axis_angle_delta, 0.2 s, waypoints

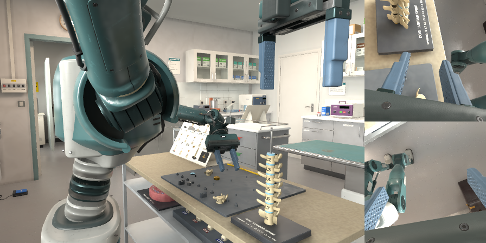R 257 -384 1255, 0 0 -100, 0 -100 0, 110. L 403 62 999, -7 -71 -71, -99 10 0, 42. Base. Camera -1 -672 1233, 31 95 -10, 95 -31 -1

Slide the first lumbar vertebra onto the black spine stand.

right position: 0.0 0.0 0.1
left position: -0.7 2.6 -3.5; rotation: 0.00 0.01 -1.00 7.5
base: 0.0 0.0 0.0
